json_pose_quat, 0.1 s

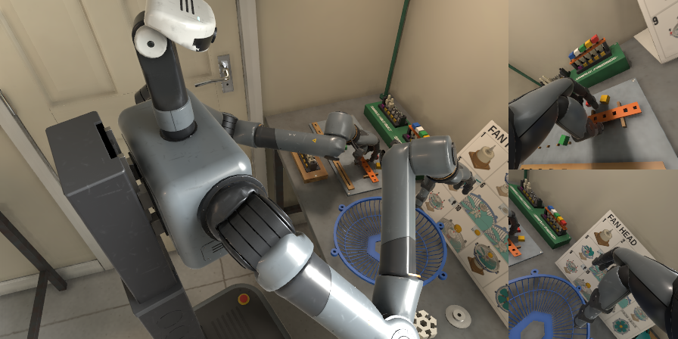R 559 -233 194, 0 0 -100, 100 0 0, 96, tips 17 -13 122, 29 106 123, 6 107 125, -18 107 121. L 627 54 31, 6 -2 -100, -100 -2 -6, 15, tips 17 -24 123, 25 -68 125, 6 -44 74, -13 -40 66. Base. Camera -69 -530 897, 31 62 -72, 86 -51 -7
{"right": {"position": [0.559, -0.233, 0.194], "rotation": [0.000, -0.707, -0.707, 0.000], "gripper": 0.096, "thumb": [0.017, -0.013, 0.122], "index": [0.029, 0.106, 0.123], "middle": [0.006, 0.107, 0.125], "ring": [-0.018, 0.107, 0.121]}, "left": {"position": [0.627, 0.054, 0.031], "rotation": [0.015, -0.713, 0.700, -0.030], "gripper": 0.015, "thumb": [0.017, -0.024, 0.123], "index": [0.025, -0.068, 0.125], "middle": [0.006, -0.044, 0.074], "ring": [-0.013, -0.040, 0.066]}, "base": [0.000, 0.000, 0.000]}

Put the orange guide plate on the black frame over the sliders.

{"right": {"position": [0.560, -0.233, 0.193]}, "left": {"position": [0.627, 0.054, 0.024], "rotation": [0.012, -0.713, 0.700, -0.029], "index": [0.025, -0.069, 0.125], "middle": [0.006, -0.044, 0.075]}}
